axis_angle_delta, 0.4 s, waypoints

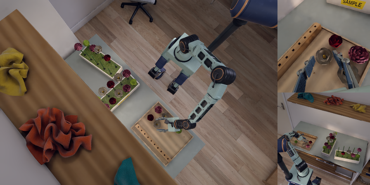R 569 220 60, 41 -40 -82, -71 -71 0, 68. Base. Camera 647 80 1260, -13 -12 -98, -66 75 0

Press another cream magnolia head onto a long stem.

position: 0.7 -0.7 -1.4; rotation: 0.82 0.47 -0.31 0.1
base: 0.0 0.0 -0.1
